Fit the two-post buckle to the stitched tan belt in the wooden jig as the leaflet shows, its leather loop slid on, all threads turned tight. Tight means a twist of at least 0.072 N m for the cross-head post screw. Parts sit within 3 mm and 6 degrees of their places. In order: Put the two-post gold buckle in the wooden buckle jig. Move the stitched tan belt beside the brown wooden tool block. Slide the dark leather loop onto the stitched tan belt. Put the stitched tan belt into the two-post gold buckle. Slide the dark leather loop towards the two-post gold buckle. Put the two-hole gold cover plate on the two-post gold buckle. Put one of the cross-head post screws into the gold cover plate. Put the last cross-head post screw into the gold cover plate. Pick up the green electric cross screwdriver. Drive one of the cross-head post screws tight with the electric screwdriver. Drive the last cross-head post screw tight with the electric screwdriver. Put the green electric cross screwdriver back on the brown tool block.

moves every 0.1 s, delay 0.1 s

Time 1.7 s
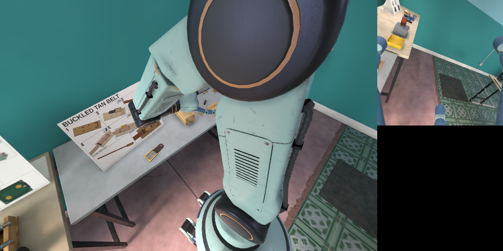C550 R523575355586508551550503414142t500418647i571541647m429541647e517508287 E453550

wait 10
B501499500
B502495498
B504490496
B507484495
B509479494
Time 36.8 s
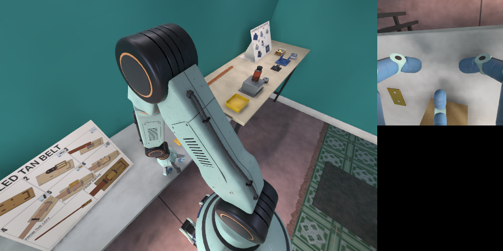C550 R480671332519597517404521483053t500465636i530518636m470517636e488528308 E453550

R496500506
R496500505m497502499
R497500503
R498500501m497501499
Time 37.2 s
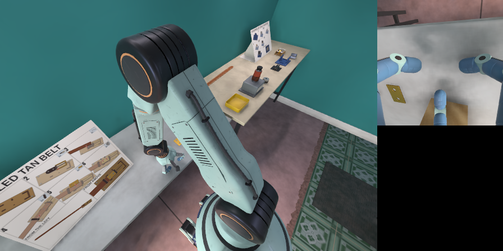C550 R479671334519597517404521484054t500465636i530518636m470518636e488528309 E453550

R499500501m497501500
hold
R500499500t500502498i497498497m502499497
R503495496t500502499i498498499m503499499
R507489492t500504498i495496498m506497498
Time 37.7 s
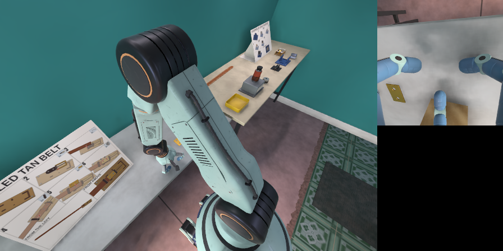C550 R480670334519597517404521484050t500467635i528517634m471517634e489527308 E453550

R508478491t500506497i492495497m509495497
R507468492t500507497i491495496m510494496
R504464495t500499500i501500499m500500499
R502466498i505503501m495502501
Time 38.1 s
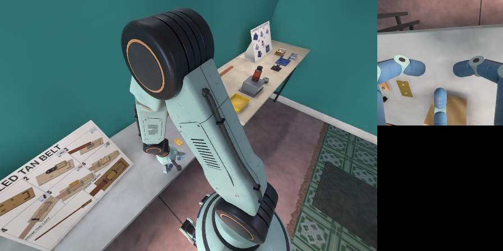C550 R482658330518597517404521484034t500473632i521512631m479512631e498518300 E453550

R501474499t500497501
R500484500
R500493500t500500499m499501500
hold
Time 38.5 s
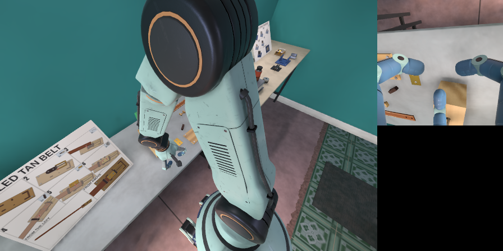C550 R482650330518597517404521483045t500470633i526515633m473515633e505514295 E453550

hold
hold
B500499500
B500496500
B499493500
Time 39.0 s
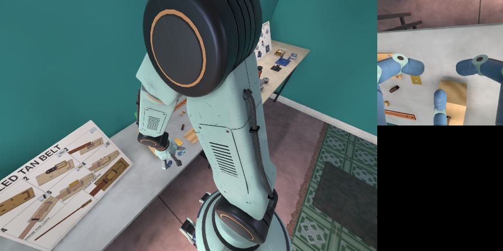C550 R483650330519597516404521484045t500469632i527515633m473515632e505514296 E453550

B498489500
B498484500
B498480500
B498478500
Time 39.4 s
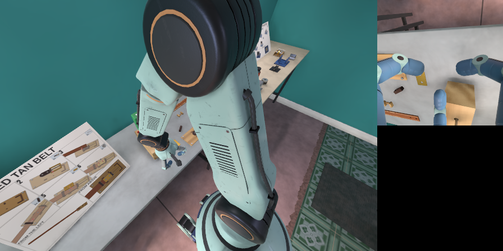C550 R483650330519597516404521484045t500469632i527515633m473515632e505514296 E453550

B497475500
B496471500
B496469500
B496467500
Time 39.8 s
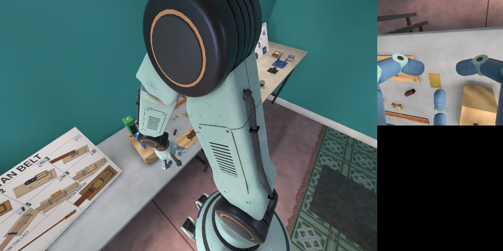C550 R483650330519597516404521484045t500469632i527515633m473515632e505514296 E453550

B496465500
B496463500
B496462500
B496462501
